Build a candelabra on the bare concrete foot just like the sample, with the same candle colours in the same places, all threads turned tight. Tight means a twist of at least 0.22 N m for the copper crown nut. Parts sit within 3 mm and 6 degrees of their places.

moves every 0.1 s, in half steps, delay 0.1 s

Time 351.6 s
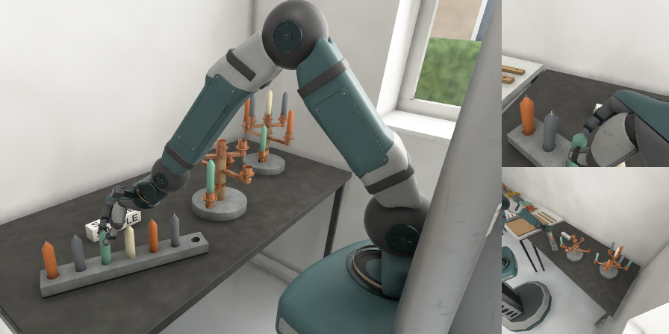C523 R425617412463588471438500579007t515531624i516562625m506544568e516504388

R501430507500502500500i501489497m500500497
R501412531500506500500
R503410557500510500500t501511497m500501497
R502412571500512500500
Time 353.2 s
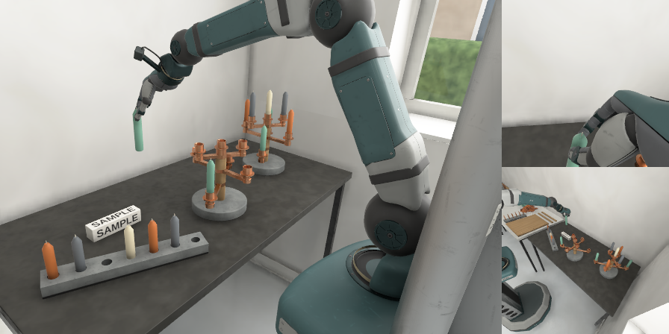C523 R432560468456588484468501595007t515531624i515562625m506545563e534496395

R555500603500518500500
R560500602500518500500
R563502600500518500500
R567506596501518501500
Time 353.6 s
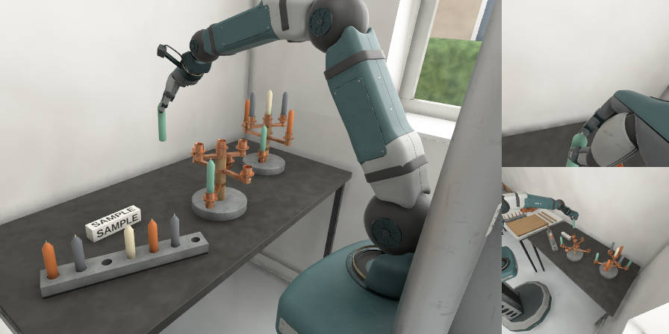C523 R443560490454588491481501598007t515531624i515562625m506545563e534499402

R573514590501518501500
R579524582500518500500
R582536574500518500500
R583544568500516500500
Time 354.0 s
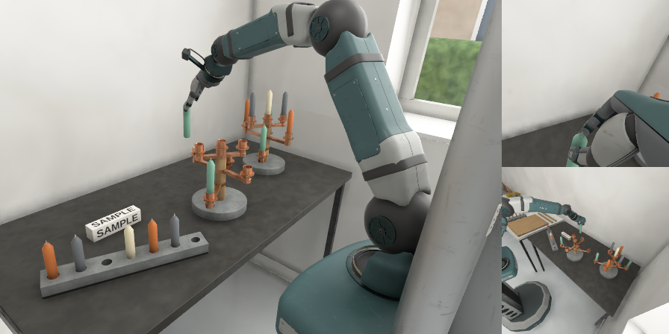C523 R458564507453588497494501600007t515531624i515562625m506545563e537501409

R584548564501516499500
R583550562500516500500
R580548559500516500500
R572544553500514500500
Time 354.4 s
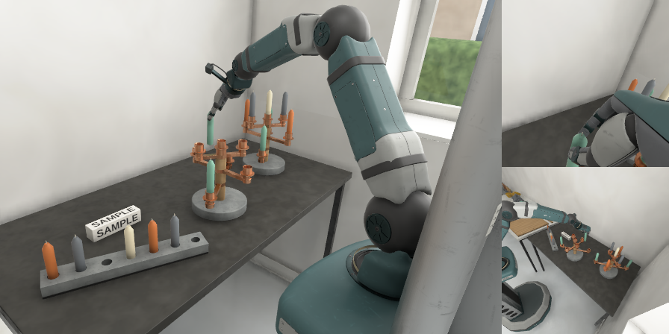C523 R474574521453588503506501600007t515531624i515562625m506545563e540503415

R563538546500512500500
R552530537500510500500
R541524528501508499500
R525514515
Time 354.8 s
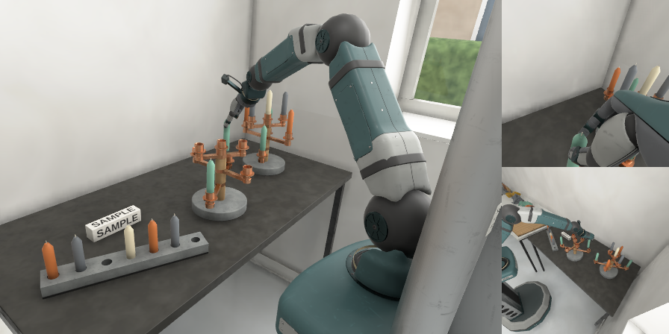C523 R486582530453588506515501599007t515531624i515562625m506545563e543507421

hold
hold
hold
R500500500
R497506500
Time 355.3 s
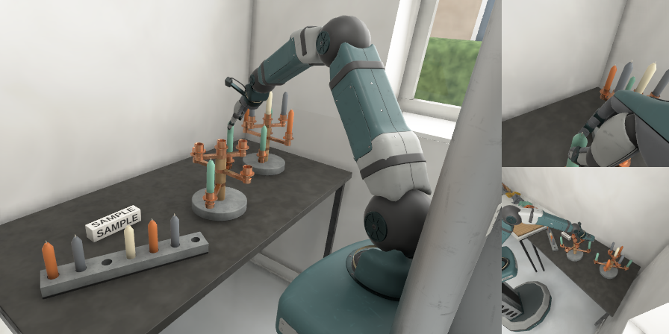C523 R488583531454588507515500599007t515531624i515562625m506545563e544507422

R495510497500500500500
R495510497
R496510498
R497510500
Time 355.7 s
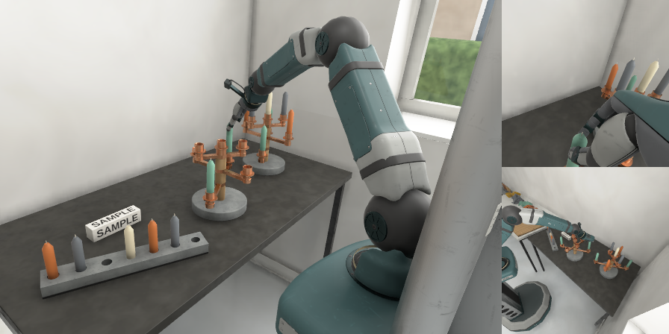C523 R488585531454588507515500599007t515531624i515562625m506545563e543508422

R500512500
R500512500
R500512500
R500512500500500500500
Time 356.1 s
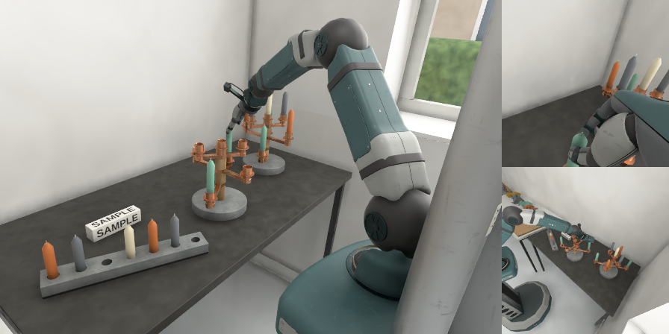C523 R487587531454588507515500599007t515531624i515562625m506545563e543508423

R500512500
R500512500
R500512500
R500510500t500511497
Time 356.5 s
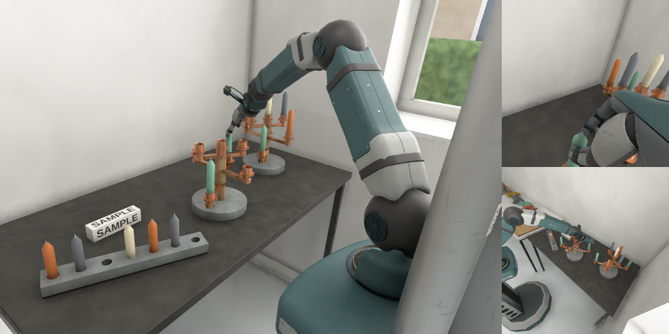C523 R487590531454588507515500599007t515531624i515562625m506545563e542509424

R500508500
hold
hold
R500500500t500507498i501492498
R500498500t500502499i500498499
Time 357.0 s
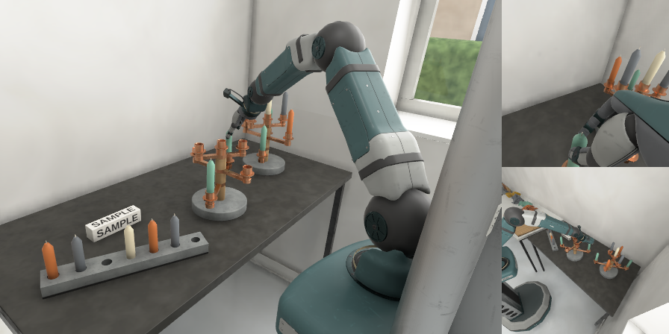C523 R487591531454588507515500599007t515531624i515562626m506545563e542510424

Rt500499500i500501500
R500496500t500497500i500503500
R500494500t500495500i500506500m500500501
R500488500t501493500i500507500m500500502
R500462500t501495500i500505500m500499507
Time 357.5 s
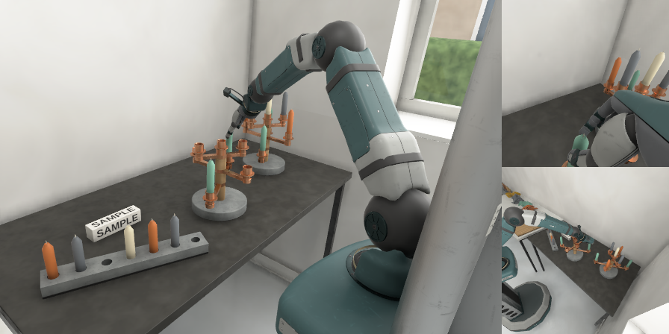C523 R487590531454588507515500599014t514527624i515567625m506545563e542510424

R497436494i500502500m500500506
R488438463500496500500m500500506
R474460429500490500500i500499500m500500502
R467480406500488500500m500500502
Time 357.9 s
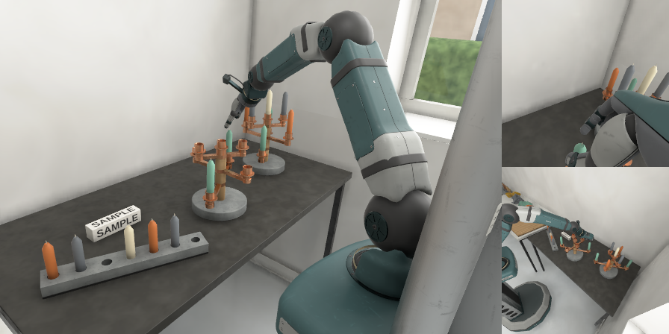C523 R486581528453588506514500599019t515524624i515571626m506544570e544505420

R463492396500486500500m500500502
R462498395500486500500
R459500394499484499500m500500502
R459502394499484499500m500500502
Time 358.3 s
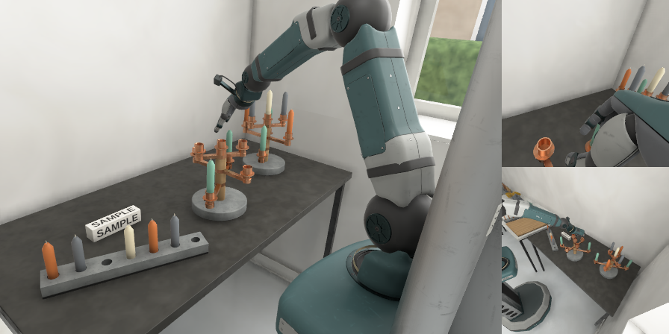C523 R478578505453588502503499600019t515523624i515570626m506544572e545497407

R460500393500484500500
R460500393499484501500
R459500394497482500500m500500501
R458504393499480499500
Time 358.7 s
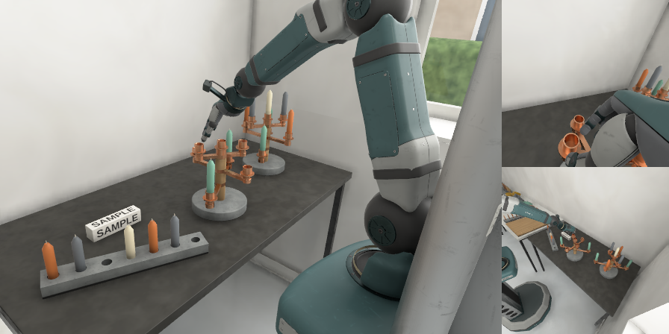C523 R472578485453588497493499600019t515523624i515570626m506544574e547492395

R458506393500480500500
R459516394500480500500
R460528399499480499500
R463544402499480499500
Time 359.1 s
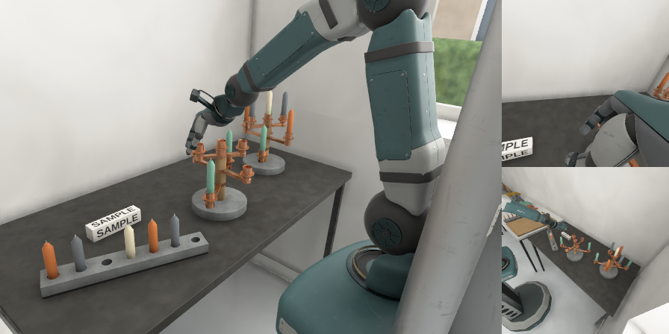C523 R463581461454588490477499597018t515523624i515570626m506544574e549489387

R464554406499480501500
R465562410499482501500
R466566415499482501500
R469564423500482500500
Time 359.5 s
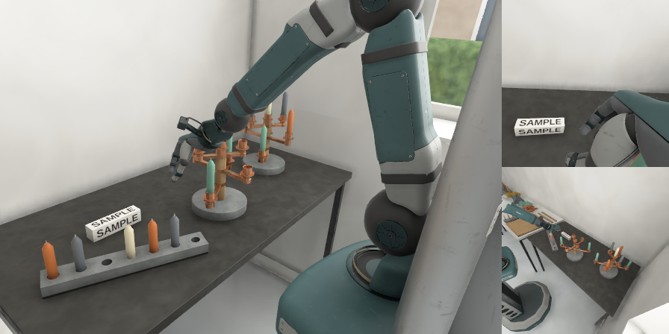C523 R456592442456588483464500593018t515523624i515570626m506544574e546489385

R474556432500484500500
R479546444499488499500
R483536454497490500500
R490522471
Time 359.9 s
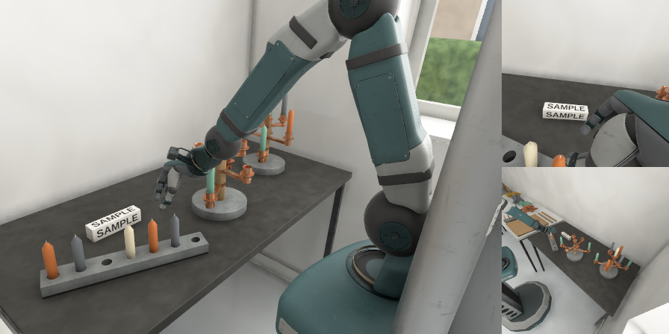C523 R451603429459589479454500589018t515523624i515570626m506544574e539492386

hold
hold
hold
R490518495500498500500
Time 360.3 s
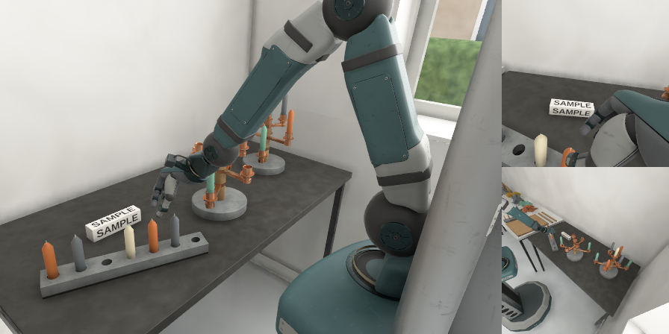C523 R451605427459588478453500588018t515523624i515570626m506544574e537492386

R484534491500496500500
R488544492
R496544496
R500536500
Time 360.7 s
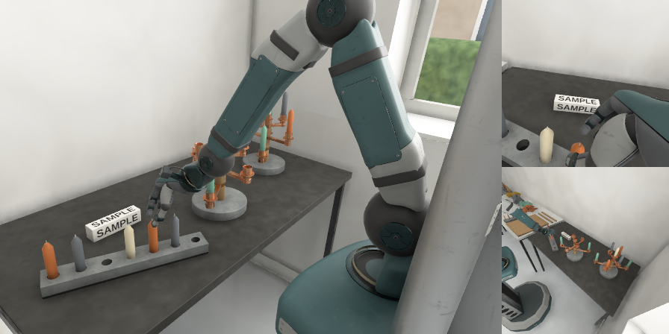C523 R448612425459588477452501587018t515523624i515570626m506544574e532495388

R500528500
R500516500
hold
R501500501
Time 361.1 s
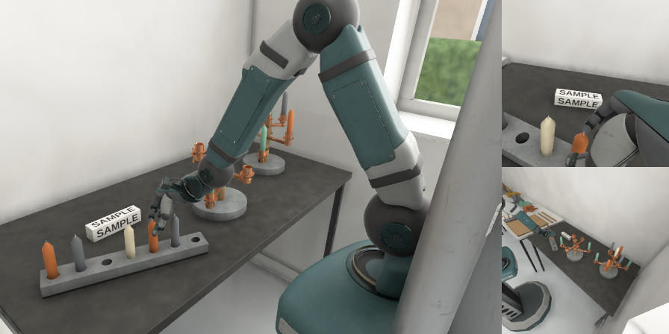C523 R448617425459588477452501587018t515523624i515570626m506544574e528498391

Rt500504500i500495500
hold
Ri500494500
Rt500503501i500494500
Rt500503501i500494500
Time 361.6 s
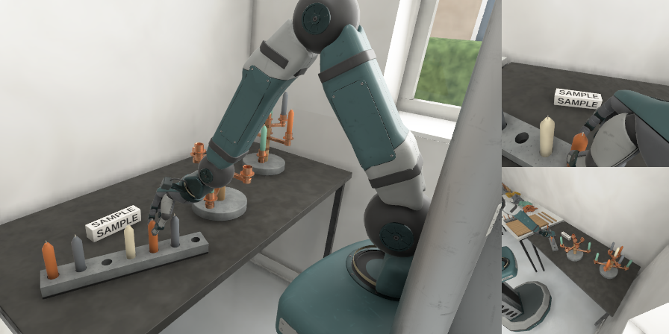C523 R448617425459588477452500588013t515527624i515565626m506544574e527498391

Rt500504500i501494500
Rt499502499i500498499
Rt500506498i501494498m500500499
Rt500510497i501490496m500500497
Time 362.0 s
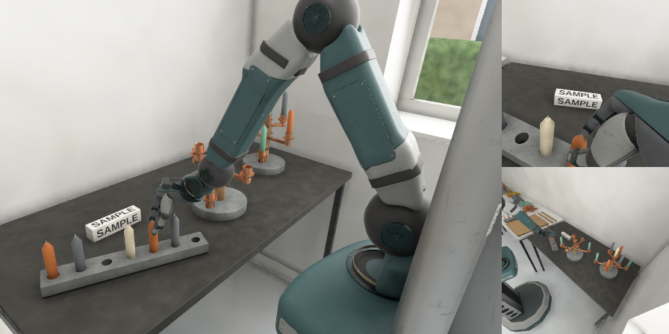C523 R448617425459588477452500588009t515528625i516561626m506544574e528498391

Rt502513497i502488496
Rm500500497
Rm500500497
Rt501512497m500500497
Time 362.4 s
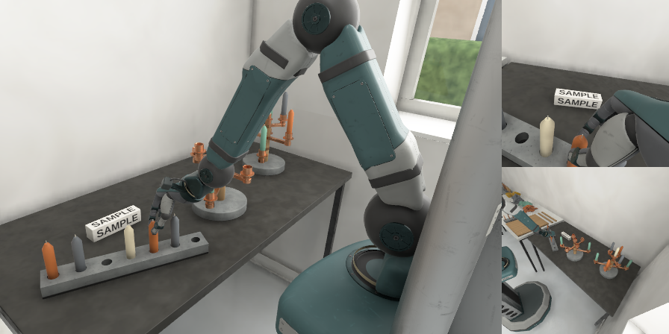C523 R448617425459588477452500588008t515530624i516560625m506544571e527498391

Rm500500497
hold
R500494500m500500497
R500464500
R501428501
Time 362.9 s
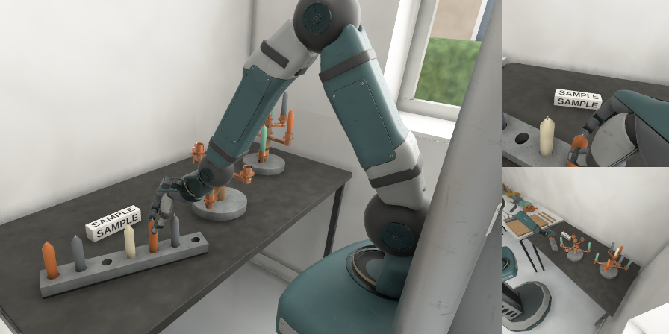C523 R448616425459588477452501588008t515530624i516560625m507544567e528498391

R510400508501502501500m500500497
R515390514500504500500
R518390517500504500500
R519388518500506500500
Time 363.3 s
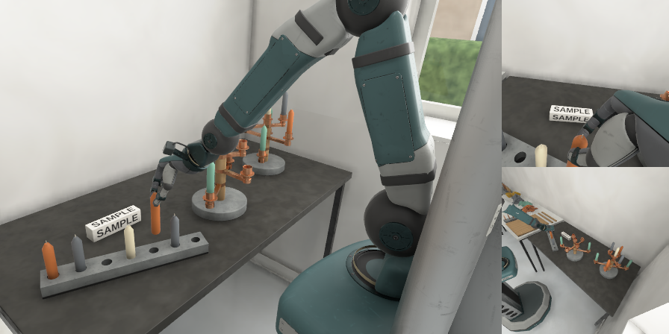C523 R450596427458588478453500588008t515530624i516560625m507544564e541491384

R526392520500506500500
R536396525500508500500t502512497m500501499
R556414533500514500500
R579436540499518499500
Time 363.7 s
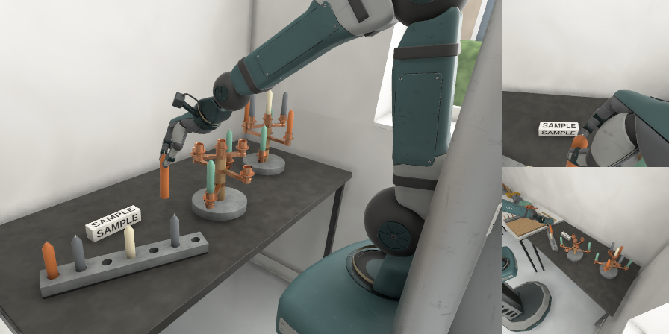C523 R457573432457588481459500591008t516530624i516560625m507545563e557486375

R595462543499522499500
R602484548500524500500
R599498559501526499500
R591502574501528499500
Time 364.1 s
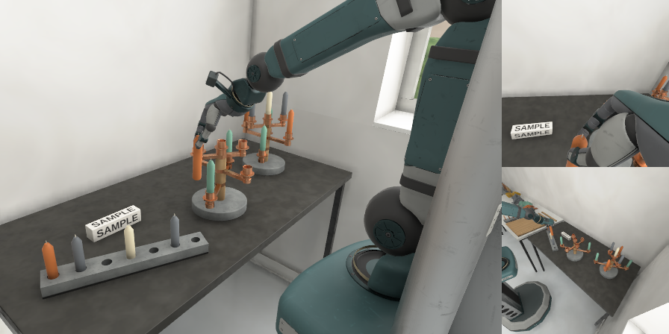C523 R476566441454588488474500597008t516530624i516560625m507545563e569486367

R577504589500528497500
R567504598499528499500
R557504605500526500500
R553508603501524499500
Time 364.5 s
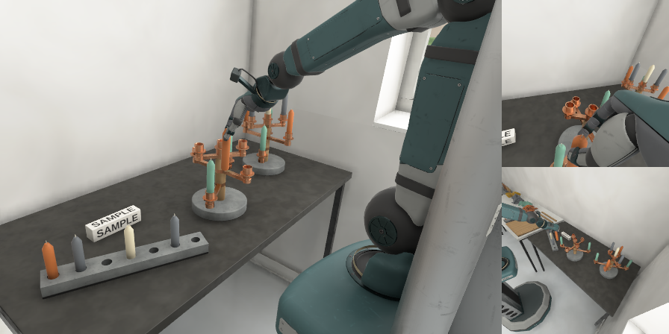C523 R490567458453588496493501600008t516530624i516560625m507545563e569486366

R549512593501520499500
R547516579501518499500
R542516562503514500500
R537516544501512499500
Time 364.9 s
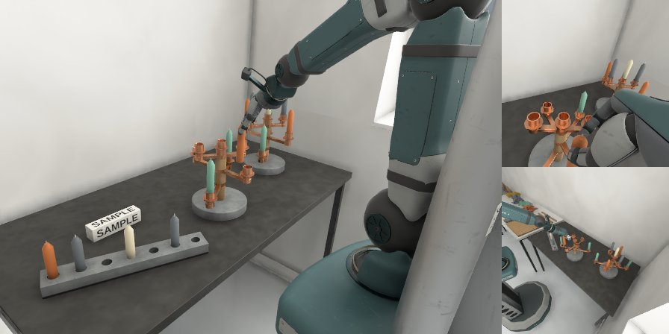C523 R499569476453588503507501600008t516530624i516560625m507545563e563486374

R524510524
hold
hold
R501500501
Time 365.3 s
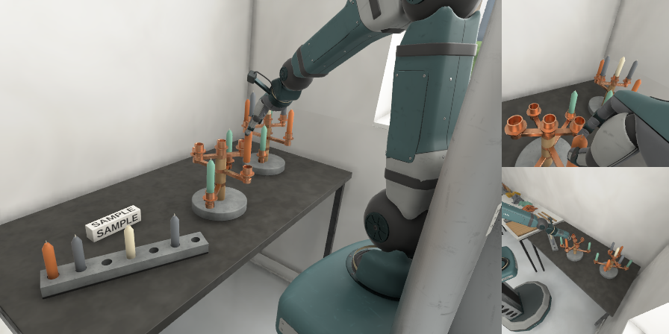C523 R503570480454588505511500599008t516530624i516560625m507545563e562486378

hold
hold
R501502499
R504506499
R504510499500502500500
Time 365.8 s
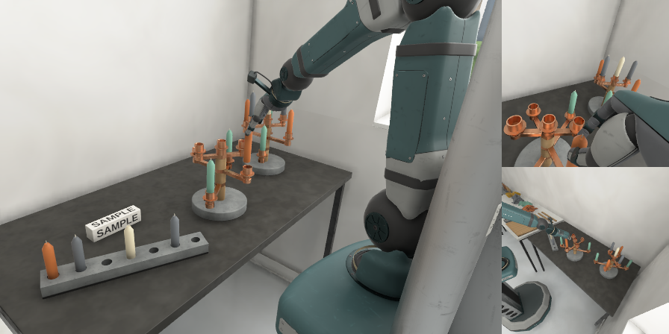C523 R503571480454588505511500599008t516530624i516560625m507545563e562486378

R501512499
R501512499
R501512499
R501510499
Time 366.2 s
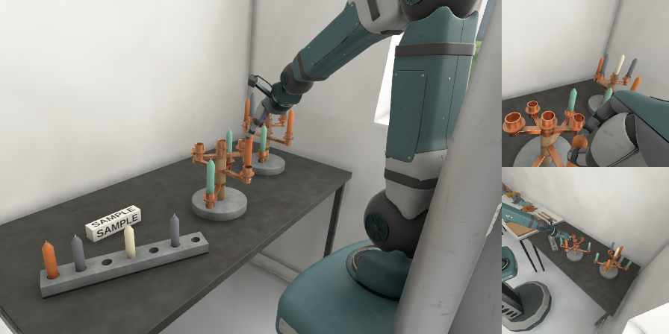C523 R504573480453588505511500599008t516530624i516560625m507545563e562486378

R500510500
R500512500
R501512501
R501512501
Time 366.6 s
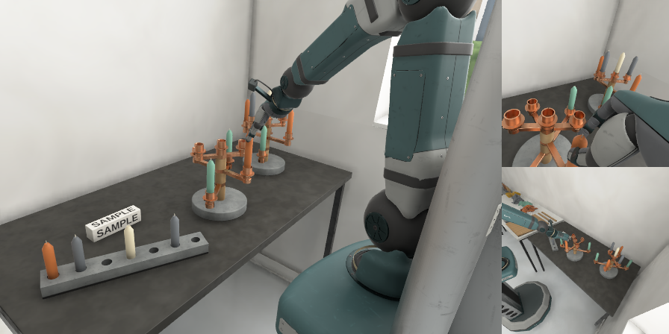C523 R504575480454588505511500599008t516530624i516560625m507545563e561486379

R500512503
R500512503
R501510501
R501510501
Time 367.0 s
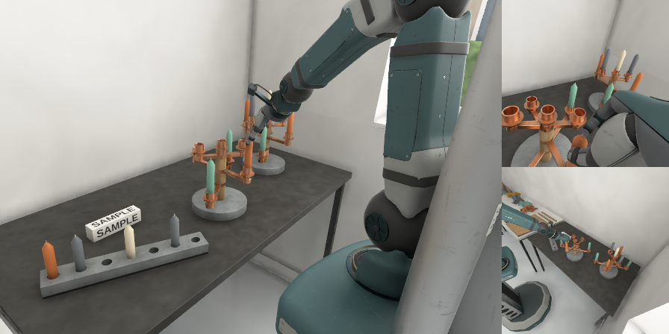C523 R504578481454588505511500599008t516530624i516560625m507545563e560487381

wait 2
R500500500
hold
Rt501509498i501492498
Rt500503499i500497499
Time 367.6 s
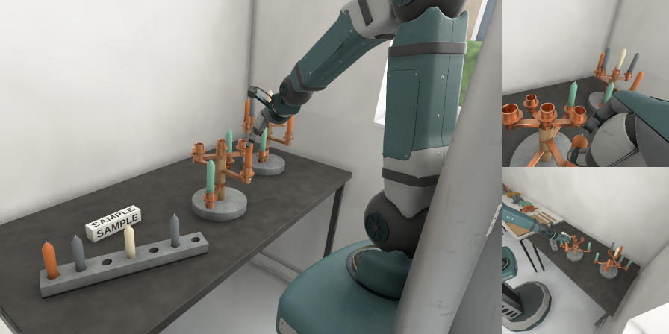C523 R504579481454588505511500599008t516530624i516560625m507545563e560487382

R500498500t500499500i500501500
Rt500496500i500503500
R500496500t500495500i500505500
R500494500t500493500i500508500m500498503
R499488499t500497500m500499503
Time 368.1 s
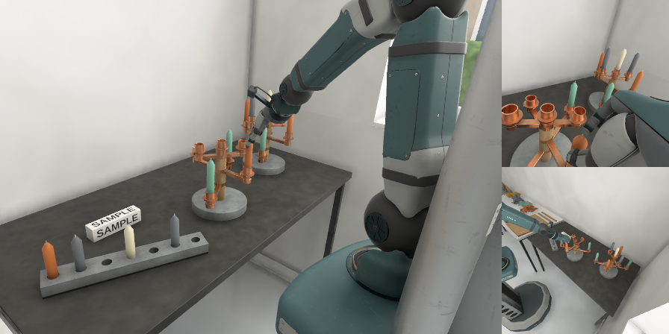C523 R504579481454588505511500599013t516526624i516564626m507545563e560487382

R493466498500498500500i500504500m500499509
R478444496500496500500t499501500m500500508
R442454490500488500500
R406482485500480500500
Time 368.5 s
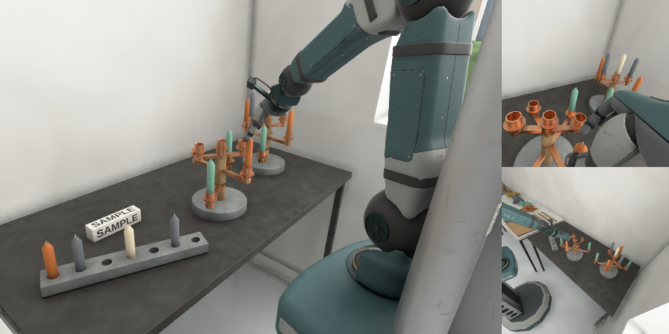C523 R502572480453588505510500599019t516523624i516570626m507543571e561486379

R386500484500478500500m499500502
R382500480500478500500
R385498474501478501500m500500501
R384500470501478501500
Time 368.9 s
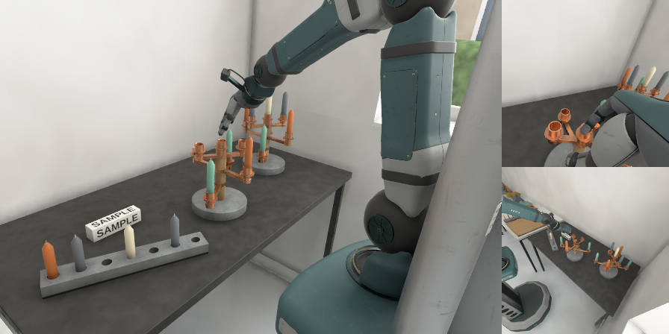C523 R484570478454589498497500600018t515524624i516570626m506543573e556488384

R386502463499478501500
R389500454499478501500
R394500445501478501500
R399500435501478501500
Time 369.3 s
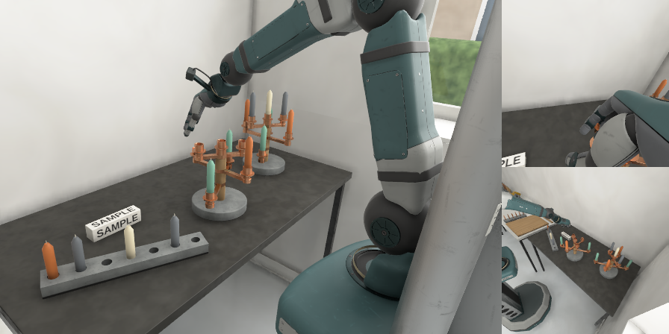C523 R459570470455589490479500598018t515524624i516570626m507543574e547490389

R402500430499478501500
R405500427499480501500
R408500424500480503500
R411502419501478501500
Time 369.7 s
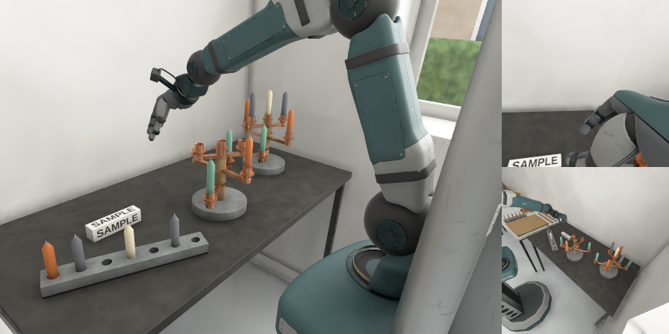C523 R439570457457589483465500593018t515524624i516570626m507543574e540492390

R420514414500480500500
R430528413499480501500
R440544412499482501500
R448558412500482500500
